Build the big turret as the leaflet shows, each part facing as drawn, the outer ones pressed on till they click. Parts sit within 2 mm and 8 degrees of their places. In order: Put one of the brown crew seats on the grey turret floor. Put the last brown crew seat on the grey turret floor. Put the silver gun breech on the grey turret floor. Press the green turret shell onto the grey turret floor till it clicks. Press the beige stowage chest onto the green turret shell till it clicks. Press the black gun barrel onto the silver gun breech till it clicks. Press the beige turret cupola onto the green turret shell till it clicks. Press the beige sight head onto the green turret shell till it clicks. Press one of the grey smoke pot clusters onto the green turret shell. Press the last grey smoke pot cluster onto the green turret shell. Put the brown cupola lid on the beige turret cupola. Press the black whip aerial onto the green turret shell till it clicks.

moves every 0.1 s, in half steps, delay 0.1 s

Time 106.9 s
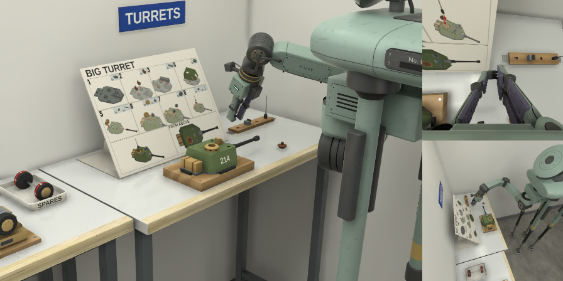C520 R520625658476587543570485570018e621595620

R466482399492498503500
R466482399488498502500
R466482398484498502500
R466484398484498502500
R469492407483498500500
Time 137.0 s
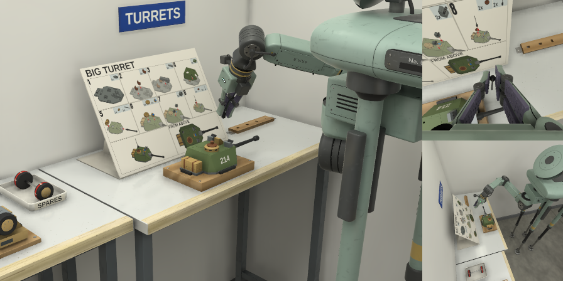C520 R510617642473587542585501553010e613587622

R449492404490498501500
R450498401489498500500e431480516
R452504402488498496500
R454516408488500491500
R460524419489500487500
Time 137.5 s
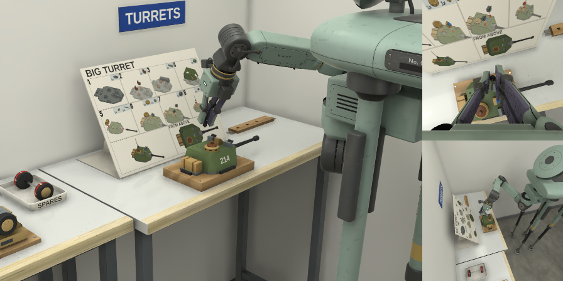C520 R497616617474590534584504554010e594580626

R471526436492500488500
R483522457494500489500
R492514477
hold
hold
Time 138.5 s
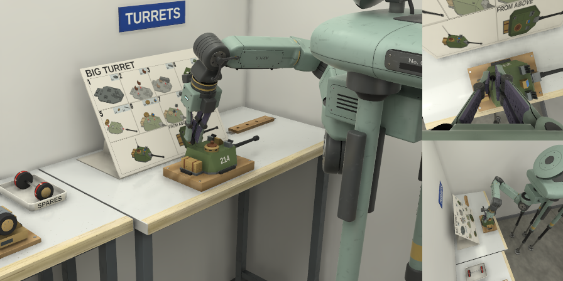C520 R492623605482594529584500554010e583578627

R501506502
hold
R498502501
R497502499
R499504496
hold
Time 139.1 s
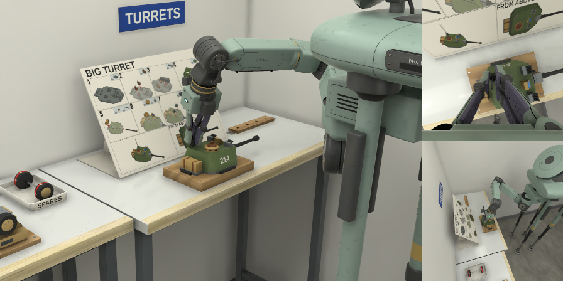C520 R492624605482594529585500553010e583578627

R502504499
hold
R500506500
R498510501
R498516501
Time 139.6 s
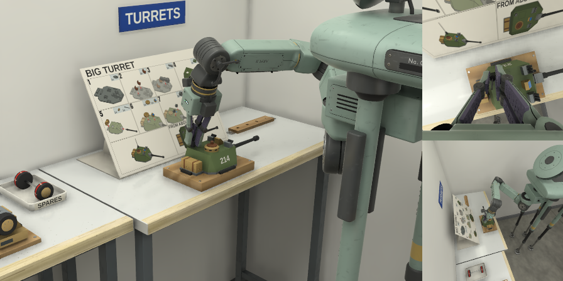C520 R492625605482594529584500553010e583578627

R499524503
R497530503
R497532503
R497530503
R498514501
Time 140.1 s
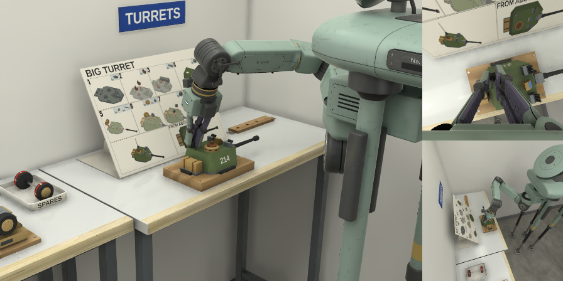C520 R492625605481594530585500553010e583579627

R498498501
R500494500
hold
hold
hold
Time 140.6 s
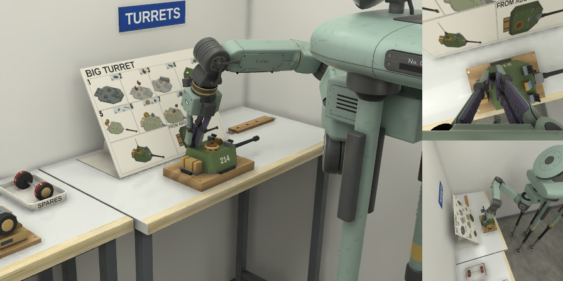C520 R492625605481594529584500553010e584578627

R497500499
R497502499500500500510
R499502498500500500508
hold
hold
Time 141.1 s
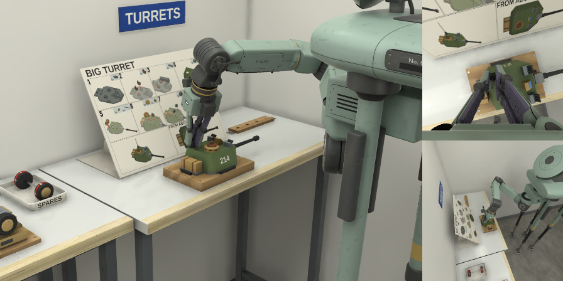C520 R492625605481594529585500553011e584578627

hold
hold
hold
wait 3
R501502502
hold
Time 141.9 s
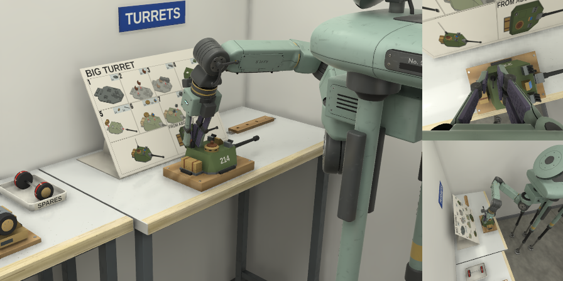C520 R492625605482594529585500553019e584578627

hold
hold
R507486489
R513470478e501490497
R520460472
R520458474501500502513
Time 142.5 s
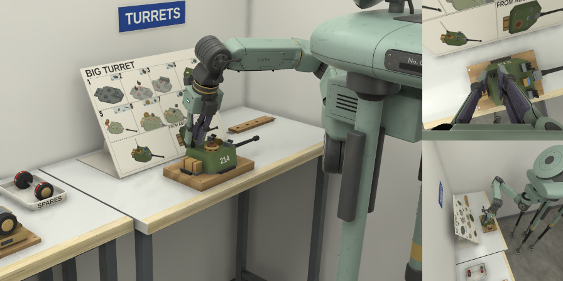C520 R494621602481594529585500553018e584577626

R522454477500500506500
R522450479499498509527
R522452484498498511500
R519458487498498511526
R521454486495498510500
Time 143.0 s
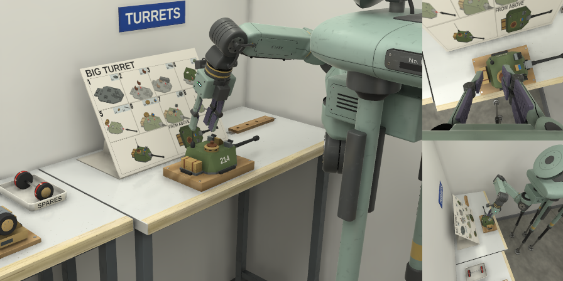C520 R499609597474592528584507554047e591574625

R522448486495498510500
R522446484494498508500
R518452485494498506500
R510472492
hold
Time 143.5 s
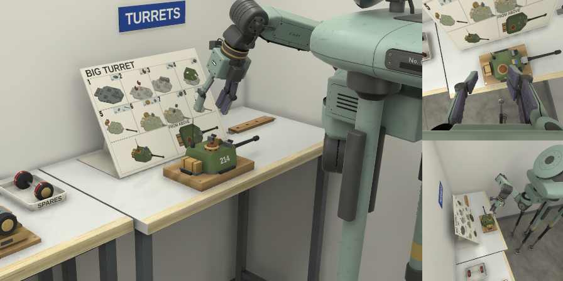C520 R504597593467591524582516555059e596573623

hold
hold
hold
hold
hold
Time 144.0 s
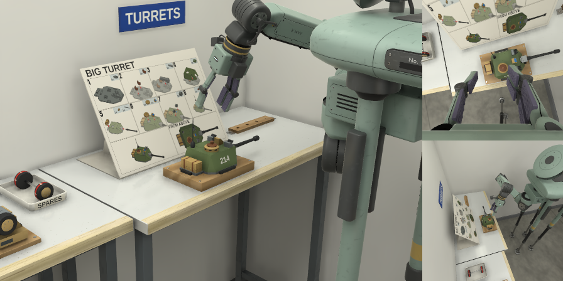C520 R504596593467591524582516555060e596573623

hold
hold
hold
hold
hold
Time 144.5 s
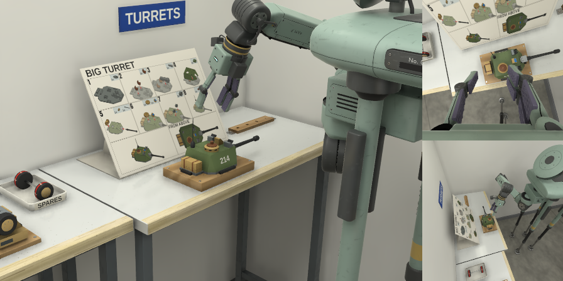C520 R504596593467591524582515555060e596573623

done
